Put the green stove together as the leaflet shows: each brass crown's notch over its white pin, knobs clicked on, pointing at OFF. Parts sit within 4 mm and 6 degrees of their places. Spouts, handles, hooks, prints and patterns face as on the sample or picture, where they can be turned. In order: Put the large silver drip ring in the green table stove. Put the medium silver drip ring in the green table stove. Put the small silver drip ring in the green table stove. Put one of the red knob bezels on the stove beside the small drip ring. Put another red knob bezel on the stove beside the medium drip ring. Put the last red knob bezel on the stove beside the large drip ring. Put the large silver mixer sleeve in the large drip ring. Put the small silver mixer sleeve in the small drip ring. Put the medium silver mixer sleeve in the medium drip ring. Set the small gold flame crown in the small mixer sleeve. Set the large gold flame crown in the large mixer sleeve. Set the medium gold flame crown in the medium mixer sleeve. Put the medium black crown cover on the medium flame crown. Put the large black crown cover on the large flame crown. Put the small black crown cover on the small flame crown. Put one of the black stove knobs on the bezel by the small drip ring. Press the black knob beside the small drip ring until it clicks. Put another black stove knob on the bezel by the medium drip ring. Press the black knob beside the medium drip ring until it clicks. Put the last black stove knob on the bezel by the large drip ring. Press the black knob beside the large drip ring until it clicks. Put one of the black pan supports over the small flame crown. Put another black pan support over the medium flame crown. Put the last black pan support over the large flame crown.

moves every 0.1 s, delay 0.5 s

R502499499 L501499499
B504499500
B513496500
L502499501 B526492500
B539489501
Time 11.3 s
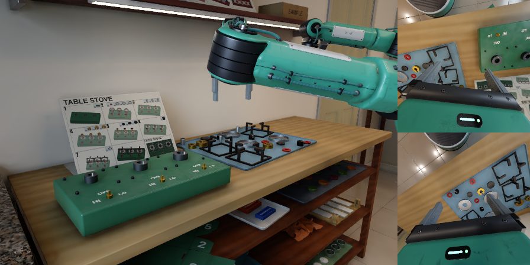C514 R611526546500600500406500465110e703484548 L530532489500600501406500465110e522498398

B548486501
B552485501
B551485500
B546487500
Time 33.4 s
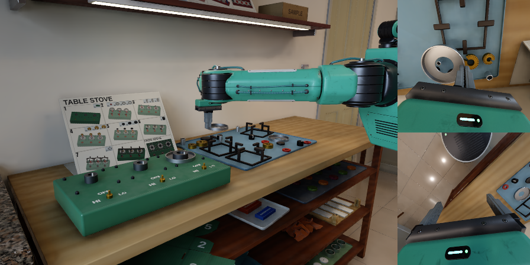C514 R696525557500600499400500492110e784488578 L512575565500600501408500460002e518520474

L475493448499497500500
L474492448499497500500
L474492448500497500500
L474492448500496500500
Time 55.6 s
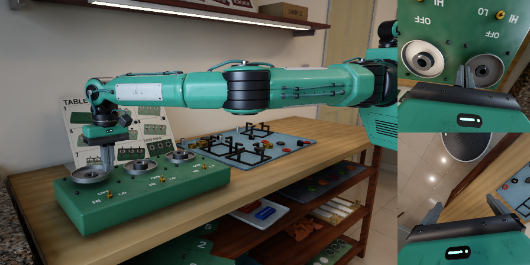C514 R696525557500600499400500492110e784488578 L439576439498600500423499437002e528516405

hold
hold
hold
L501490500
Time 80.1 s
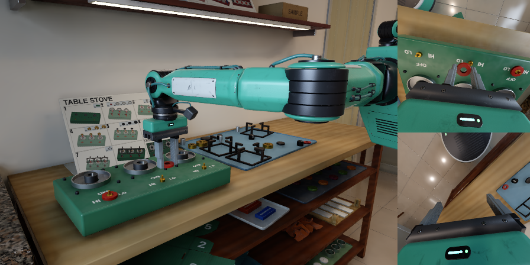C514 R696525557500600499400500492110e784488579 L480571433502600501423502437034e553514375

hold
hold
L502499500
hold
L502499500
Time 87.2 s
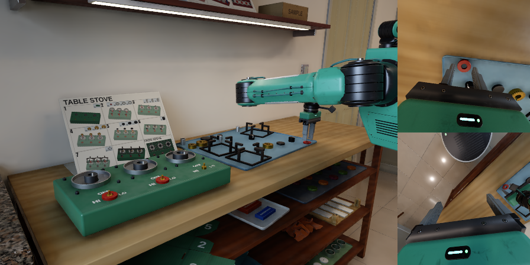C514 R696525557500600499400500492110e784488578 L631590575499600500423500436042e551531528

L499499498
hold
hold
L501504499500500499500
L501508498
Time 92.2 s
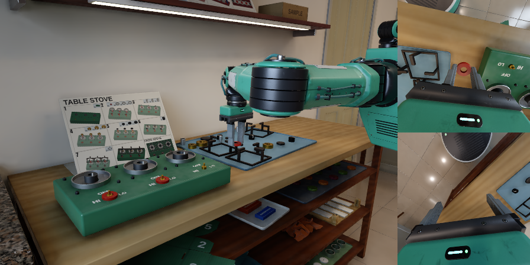C514 R696525557500600499400500492110e784488578 L531568479501600501423501436034e542513386

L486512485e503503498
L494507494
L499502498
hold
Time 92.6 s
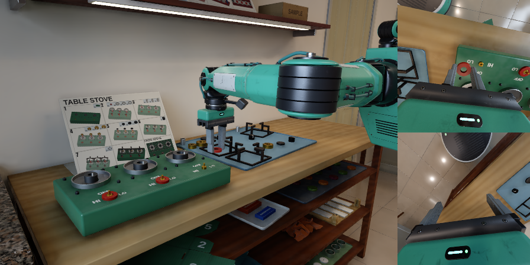C514 R696525557500600499400500492110e784488578 L514569462501600500423501436034e551512376

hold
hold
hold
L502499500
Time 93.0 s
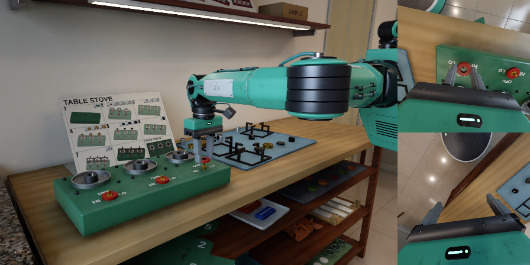C514 R696526557500600499400500492110e784489578 L506574455501600500423501436034e553513375

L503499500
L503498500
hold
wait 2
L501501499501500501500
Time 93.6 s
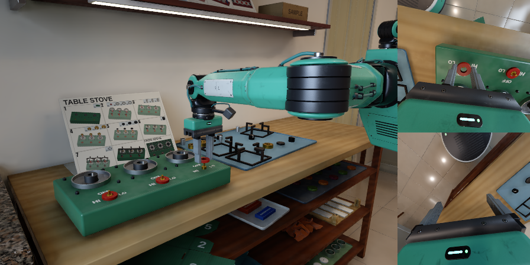C514 R696525557500600499400500492110e784488578 L506574455501600500423501436034e553512375

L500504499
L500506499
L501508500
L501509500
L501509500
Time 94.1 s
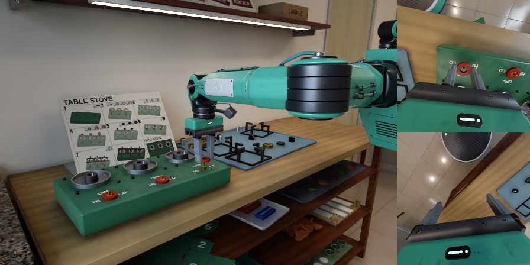C514 R696525557500600499400500492110e784488578 L506573455501600500423501436034e554512375

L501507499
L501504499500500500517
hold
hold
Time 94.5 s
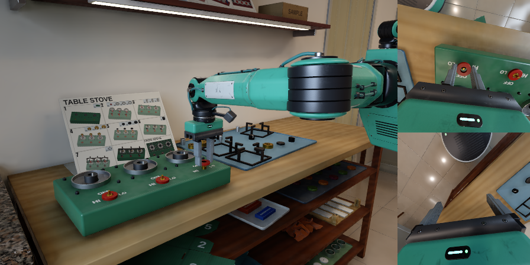C514 R696525557500600499400500492110e784488578 L506576455500600501423501436034e554512374

hold
hold
hold
L501491500
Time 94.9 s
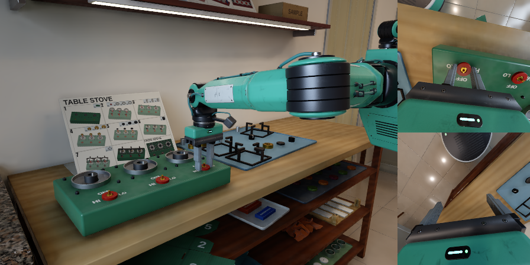C514 R696525557500600499400500492110e784488578 L506580455500600501423501436034e553512375

L501483502
L500473510e494503504
L497468521
L493472535500500501500
L491482546
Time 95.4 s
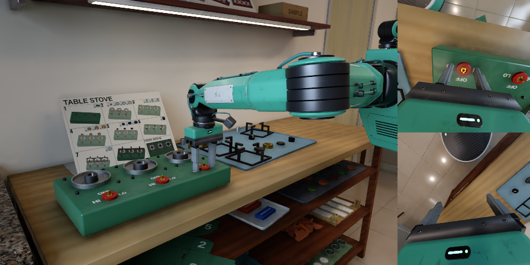C514 R696525557500600499400500492110e784488578 L506580455500600501423501436051e553512375

L491490553
L490496553500500500487e464505542
L491499553e466506545
L491501553e469506547
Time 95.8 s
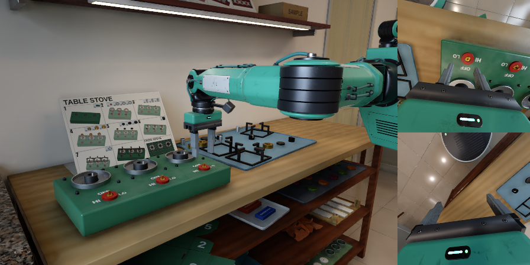C514 R696525556500600500400500492110e784488578 L505569461500600501423501436051e551513377

L491502554
L490504554
L490503554
L490503552500500501500
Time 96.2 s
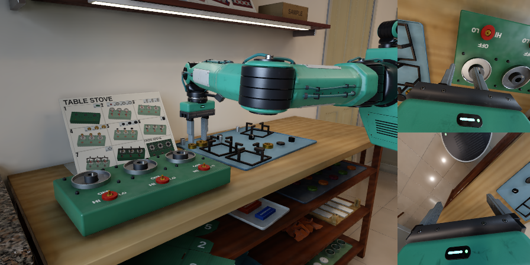C514 R696526557500600499400500492110e784488578 L501566483500600500423500436038e536513393

L491503553
L491503553e486504552
L491503553e490502554
L490503553
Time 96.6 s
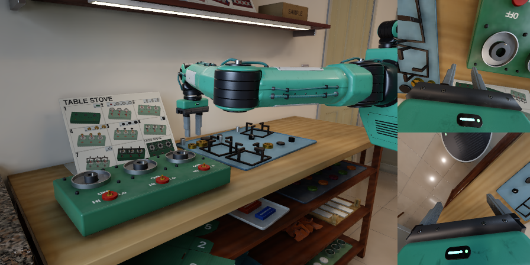C514 R696525557500600499400500492110e784488578 L497567505500600500423501436038e524516413

L490505553
L490507553
L491509552
L491513550
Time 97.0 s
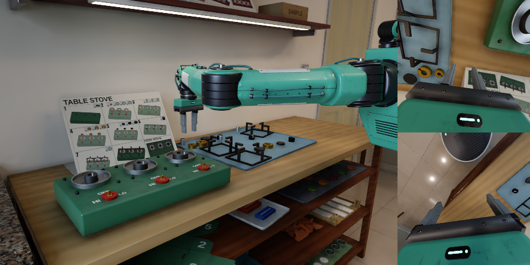C514 R696525557500600499400500492110e784488578 L493569528500600500423500436038e517518434

L492519545501500502500
L493524537e510507544
L496524521
L498518508
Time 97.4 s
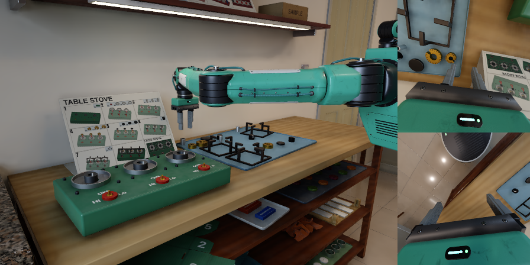C514 R696525557500600499400500492110e784488578 L488572550501600500423500436038e516520458

L500510500
L500502499
L500499499500500500500
hold
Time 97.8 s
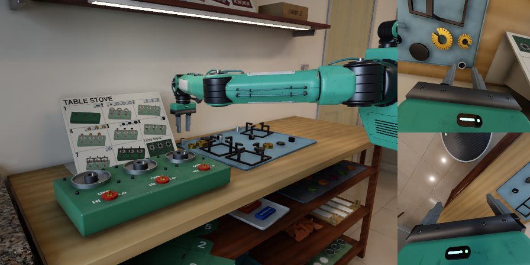C514 R696525557500600499400500492110e784488578 L485581568500600500423500436038e519523478

L501499499
hold
hold
L501498498
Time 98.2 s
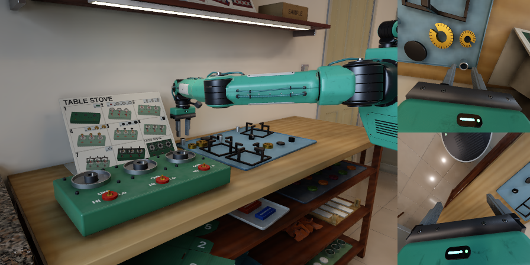C514 R696525556500600499400500492110e784488578 L485585569499600501423500436038e520525481

hold
hold
hold
L501503500
L501507500500500499500
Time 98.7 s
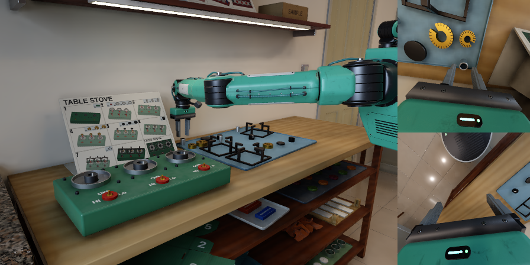C514 R696525557500600499400500492110e784488578 L485585569499600500423500436038e520525481

L501508500
L501507500
L502505500
L502504499
hold
